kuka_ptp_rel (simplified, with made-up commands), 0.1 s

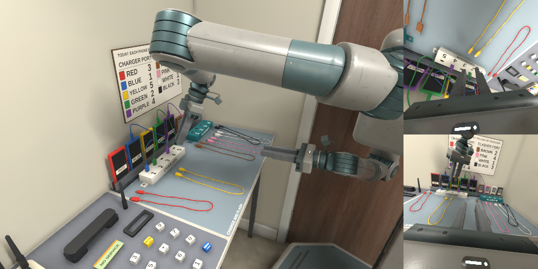R joints -4 5 -78 123 -73 -67 -123, 371 133 113, 96 28 -10, 28 -96 1, 26. L joints 108 42 -125 108 -104 77 -52, 630 344 146, 19 34 -92, -88 48 0, 27. Torso joints 726. Base. Camera 7 814 569, 64 -61 -46, -69 -72 -1

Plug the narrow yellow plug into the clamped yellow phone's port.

R: PTP_REL {A1 0.00, A2 0.01, A3 0.01, A4 -0.05, A5 -0.02, A6 0.02, A7 0.06}
L: PTP_REL {A1 -0.19, A2 1.98, A3 0.04, A4 2.09, A5 -2.82, A6 -1.60, A7 -4.77}
